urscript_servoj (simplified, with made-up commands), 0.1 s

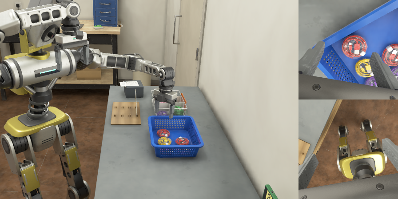R joints 140 11 -90 93 -40 97 -95, 278 22 419, 0 0 -100, 0 -100 0, 110. L joints 36 74 -32 97 -102 96 -71, 399 449 106, 0 -1 -100, 100 8 0, 77. Torso joints 449. Base. Camera 1290 -627 805, -62 67 -41, 72 69 4
right: servoj([2.4447, 0.1935, -1.5635, 1.6186, -0.7024, 1.6867, -1.6592])
right: rq_move(0)
left: servoj([0.6205, 1.2894, -0.5501, 1.6880, -1.7811, 1.6839, -1.2334])
left: rq_move(76)
set_torso([0.449])
set_base([0.000, 0.000, 0.0000])

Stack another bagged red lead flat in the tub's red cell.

right: servoj([2.4466, 0.1922, -1.5620, 1.6146, -0.7004, 1.6896, -1.6594])
left: servoj([0.7051, 1.1817, -0.5969, 1.6561, -1.8489, 1.7342, -1.1957])
set_torso([0.448])
set_base([0.000, 0.000, -0.0001])
